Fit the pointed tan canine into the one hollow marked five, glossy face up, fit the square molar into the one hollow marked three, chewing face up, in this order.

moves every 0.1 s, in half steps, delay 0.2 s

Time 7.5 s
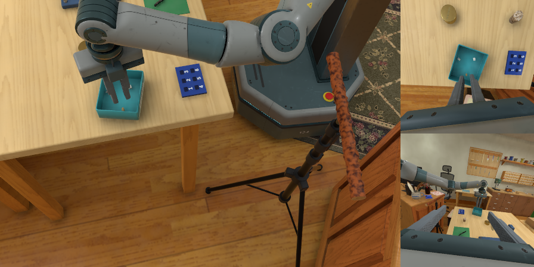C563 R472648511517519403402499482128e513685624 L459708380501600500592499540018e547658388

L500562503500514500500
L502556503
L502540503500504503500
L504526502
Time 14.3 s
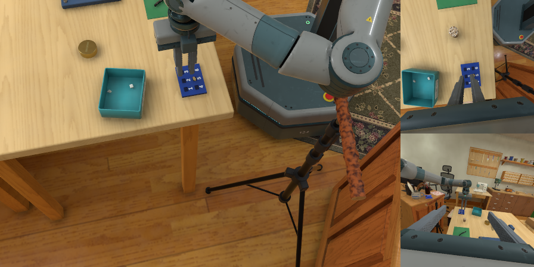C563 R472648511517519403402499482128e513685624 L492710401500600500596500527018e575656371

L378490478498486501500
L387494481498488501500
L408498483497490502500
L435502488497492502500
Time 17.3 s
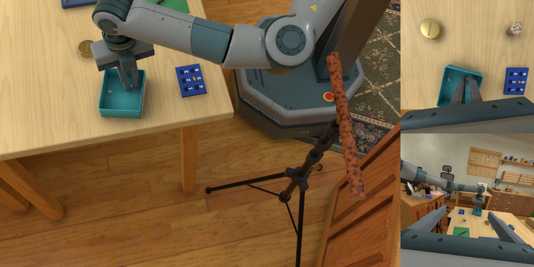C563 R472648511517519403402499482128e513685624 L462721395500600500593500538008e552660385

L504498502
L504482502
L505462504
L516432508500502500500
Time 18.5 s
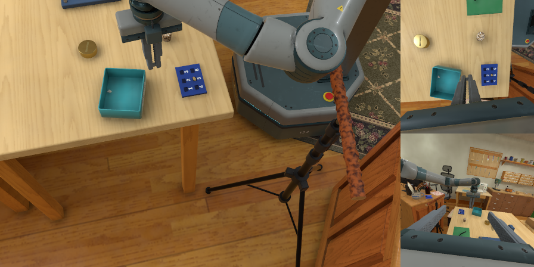C563 R472648511517519403402499482128e513685624 L482705403499600499596501529008e568653374

L546566519
L523554508
L511540505
hold
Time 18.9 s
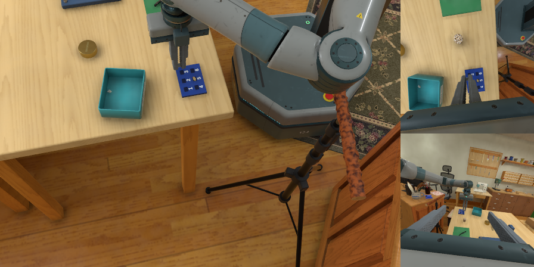C563 R472648511517519403402499482128e513685624 L493715407500600500597500523008e575655371

hold
L502504503
hold
hold
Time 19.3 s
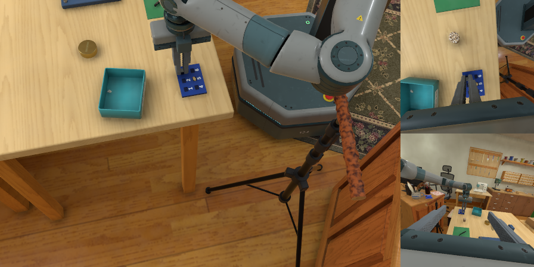C563 R472648511517519403402499482128e513685624 L494719407500600501597499523008e576656371

hold
L503504500
L502506503
L502508503
L502508503
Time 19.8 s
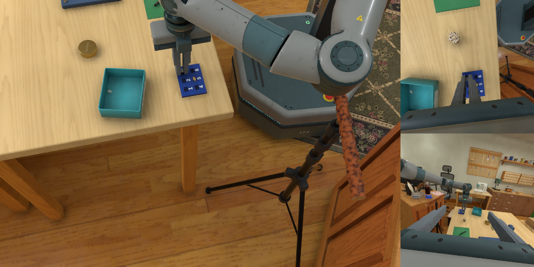C563 R472648511517519403402499482128e513685624 L494719407500600501597499523008e576657371

hold
hold
hold
hold
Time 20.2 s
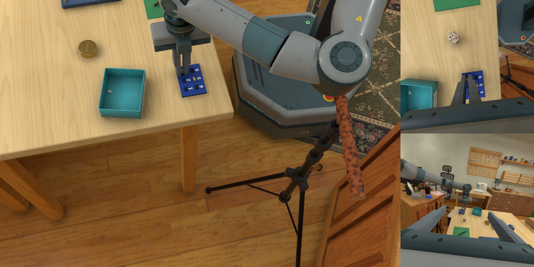C563 R472648511517519403402499482128e513685624 L494720407500600501597499523008e576657372

L503500500498500501507
hold
hold
hold
L501492502
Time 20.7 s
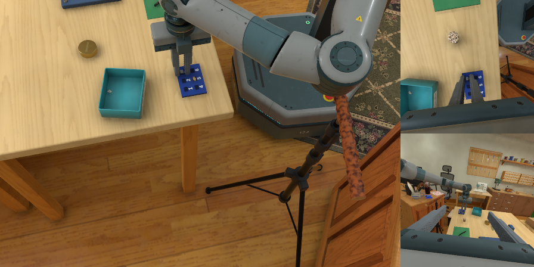C563 R472648511517519403402499482128e513685624 L494720407500600500597500523015e576657372

L501476502
L500452500497500507500
L497426500493500515500
L496416498486500525500
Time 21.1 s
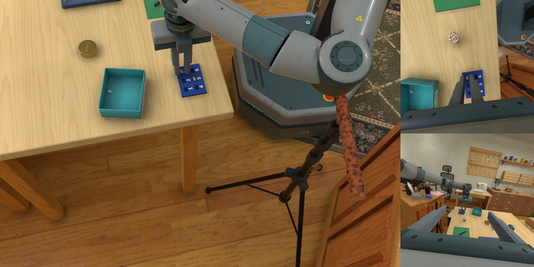C563 R472648511517519403402499482128e513685624 L494717407499600500597501523015e576656371

L493422497482500533500
L492436496480500537500
L491450494479500540500
L491456494478500541500
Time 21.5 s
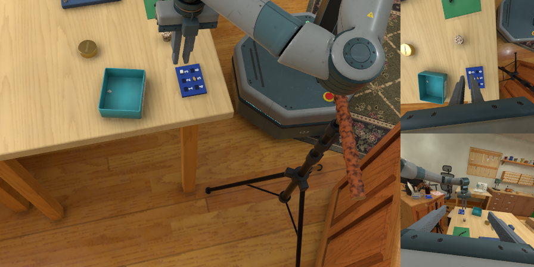C563 R472648511517519403402499482128e513685624 L492705406484598491596518522015e580651368

L491460494479500542500
L492462496479500542500
L492462496479500542500
L493464497478500541500
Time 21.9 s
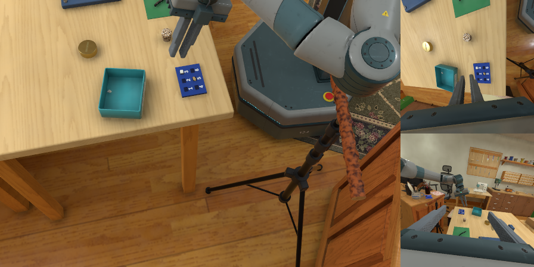C563 R472648511517519403402499482128e513685624 L490698405462590479589542519015e587648366

L493466497478500538500
L494472499482500533500
L496476501487500527500
L498484501491500519500
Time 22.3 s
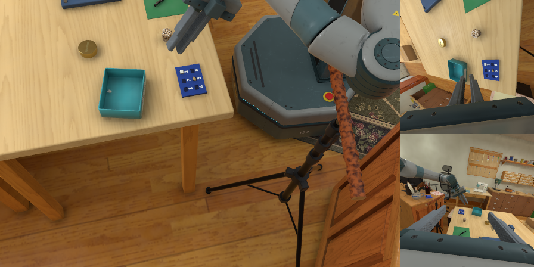C563 R472648511517519403402499482128e513685624 L489692404444577470578562513015e591648365

hold
hold
hold
hold
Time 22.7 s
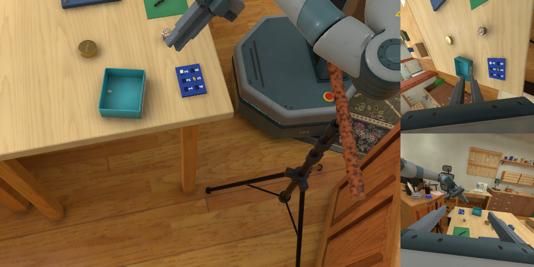C563 R472648511517519403402499482128e513685624 L488690404438571467572568510015e593648365

hold
hold
hold
hold
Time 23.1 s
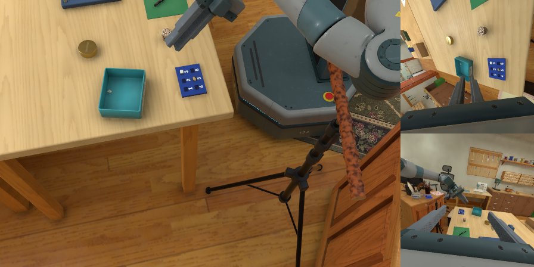C563 R472648511517519403402499482128e513685624 L488690404438571467572568510015e593648365

hold
hold
hold
hold
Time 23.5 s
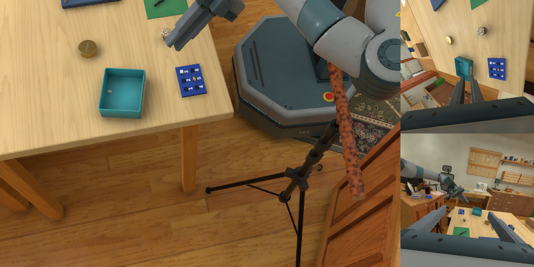C563 R472648511517519403402499482128e513685624 L488690404438571467572568510015e593648365

done
